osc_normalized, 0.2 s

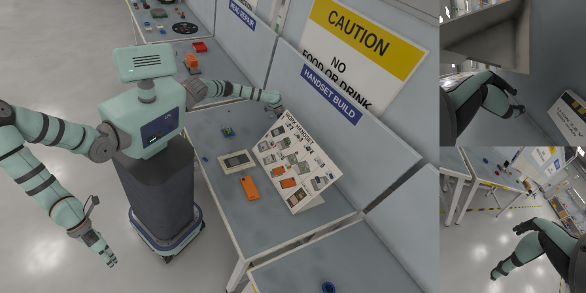R 308 -411 209, 0 0 -100, 100 0 0, 81, tips 13 -10 103, 18 89 104, 3 90 105. L 367 666 57, 47 38 -80, -63 77 -1, 15, tips 13 -20 104, 13 -58 106, 6 -37 63. Base. Camera 706 -397 1041, -40 52 -75, 74 67 8

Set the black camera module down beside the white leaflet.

[0.000, 0.000, 0.000, 0.000, 0.000, 0.000, -1.00, 0.000, 0.000, 0.000, 0.000, 0.000, 0.000, 0.000, 0.000, 0.000, 0.264, -0.011, -0.047, 0.005, 0.005, -0.018, 0.62, 0.000, 0.000, 0.000, 0.000, 0.000, 0.000, 0.000, 0.000, 0.000, 0.000, 0.000, 0.000]
